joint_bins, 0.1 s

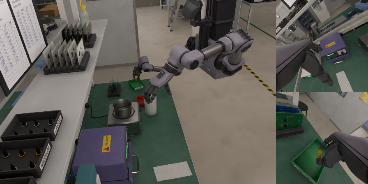R joints 9 30 108 -2 -102 75, 461 -499 78, 9 7 -99, 26 -96 -4, 17, tips 15 24 124, 22 66 126, 5 45 63, -12 43 56, -28 40 51. L joints -22 144 70 -24 48 165, 593 425 482, 0 0 -100, -100 0 0, 96, tips 15 12 123, 26 -105 124, 5 -106 125, -16 -106 122, -40 -102 103. Torso joints 565. Base. Camera 902 1286 1083, -20 -82 -53, -95 29 -9

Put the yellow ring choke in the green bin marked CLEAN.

128 128 128 128 128 128 6 128 128 128 128 128 128 128 128 128 128 128 128 128 128 128 128 128 128 128 128 128 255 128 128 128 128 128 128 128 128 128 128 128 128 128 128 128 128 128 128 128
